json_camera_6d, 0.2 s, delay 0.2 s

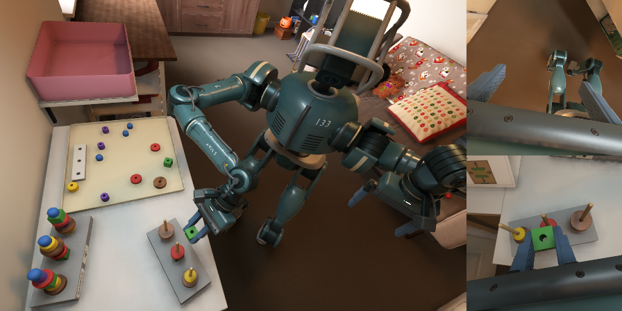R -111 208 607, -65 71 28, -57 -69 44, 27. L 352 150 561, -17 63 76, -80 -54 27, 110. Base. Camera 778, 17 -63 -76
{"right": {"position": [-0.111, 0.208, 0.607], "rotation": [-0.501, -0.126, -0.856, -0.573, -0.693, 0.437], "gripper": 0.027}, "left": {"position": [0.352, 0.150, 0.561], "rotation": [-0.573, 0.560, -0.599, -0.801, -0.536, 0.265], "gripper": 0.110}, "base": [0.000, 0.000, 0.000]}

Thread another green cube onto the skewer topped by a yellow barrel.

{"right": {"position": [-0.075, 0.251, 0.565], "rotation": [-0.498, -0.127, -0.858, -0.578, -0.688, 0.438], "gripper": 0.000}, "left": {"position": [0.352, 0.150, 0.561], "rotation": [-0.573, 0.560, -0.599, -0.801, -0.537, 0.265], "gripper": 0.110}, "base": [0.000, 0.000, 0.000]}
